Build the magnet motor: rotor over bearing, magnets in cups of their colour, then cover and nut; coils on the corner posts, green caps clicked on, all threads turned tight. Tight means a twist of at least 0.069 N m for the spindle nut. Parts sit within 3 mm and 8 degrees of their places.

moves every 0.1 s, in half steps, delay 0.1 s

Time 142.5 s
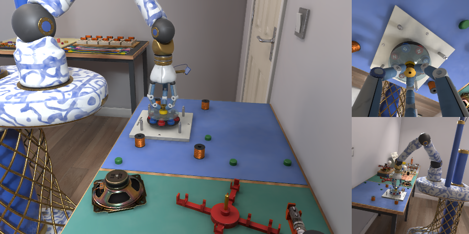C526 R491596475500600500473500404021t500481646i515509646m484509646e443479510

R502498500500602498500
R502500498500600498500
R502500498500600498500
R502498498500600498500m519490489
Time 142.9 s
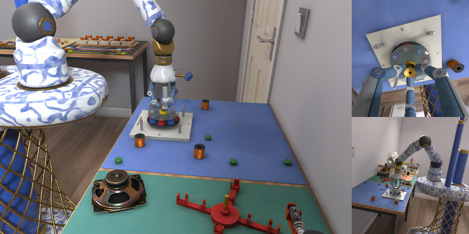C526 R491596476500600500413500450020t500482645i515509646m484509646e441483514

R502498498500600498500
R502500498500594500500
R502500498500558500500
R502498498498520500500
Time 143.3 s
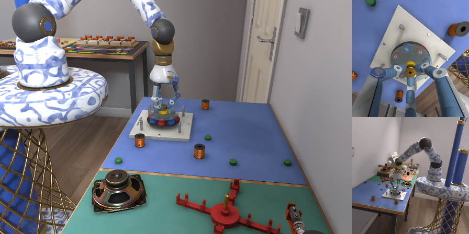C526 R491596476500600501401500511020t500482645i515510646m485510646e440486517

hold
hold
R502498496500496500500t500510495i486491492m514491492e500504502
R502498496500494500500t500503499i495497498m505497498e500504502
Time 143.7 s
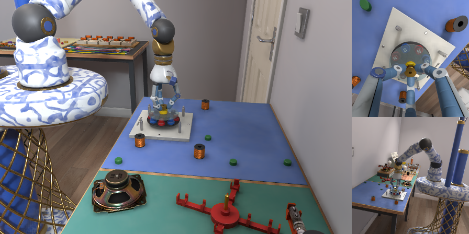C526 R491596476500600500401500513021t500482645i515510647m484510646e440487518

Rt500499500i501500500m500501500
Rt500499500i501500500m499501500
R500500496500498500500t500498500i502500500m499501500
R500500498500490500500t500497500i502500500m499500500
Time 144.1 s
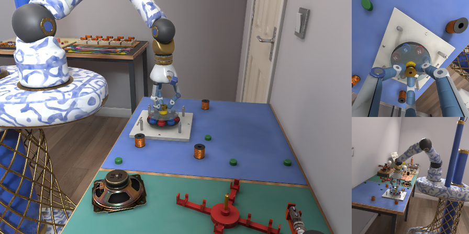C526 R491596475500600500401500511025t500480646i517511647m482512647e440487518

R500500498500452500500t500494500i506503499m496502499
R500500498500412500500m495502499
R500500498500398502500t500497501i504502500e507478480
R500500500500394502500t500498501m498501500
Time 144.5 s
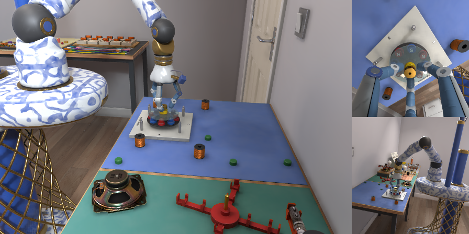C526 R491596475500600500410500457035t500475646i522513646m478513646e441483514

R498500500500394502500e508476475
R500498500500394500500
R500498500502392500500e508474471
R500500500500392502500
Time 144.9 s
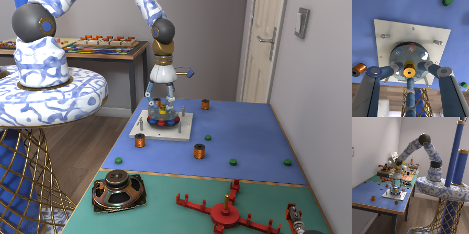C526 R491596475500600500470500404037t500474647i523513647m477514646e443478508

R500500500500394502500
R500498500502394502500
R500498498502394502500e508478467
R500500500500394500500
